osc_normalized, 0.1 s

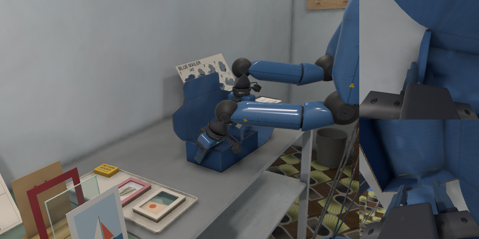R 475 67 82, 2 1 -100, 99 -14 2, 54. L 525 300 30, 52 -7 -85, -15 -99 -1, 12. Base. Camera -24 1159 535, 56 -76 -33, -82 -57 -8

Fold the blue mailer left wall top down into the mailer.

[0.000, 0.000, 0.000, 0.000, 0.000, 0.000, -0.09, 0.000, 0.000, -0.015, -0.005, -0.003, -0.001, 0.80, 0.000, 0.000, 0.000]
